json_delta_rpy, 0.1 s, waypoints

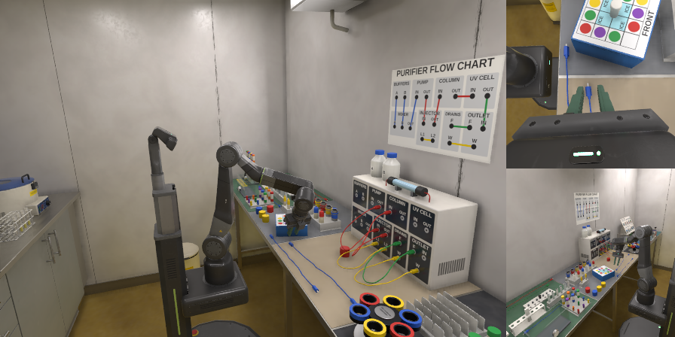R 398 -112 69, -3 50 -87, 100 6 0, 26. Base. Camera -112 -1289 683, 26 94 -23, 96 -28 -4

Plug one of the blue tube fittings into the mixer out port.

{"arm": {"position": {"x": -1.3, "y": -0.7, "z": -3.2}}, "base": {"forward": 0.8, "left": -0.2, "turn_left": 0.0}}
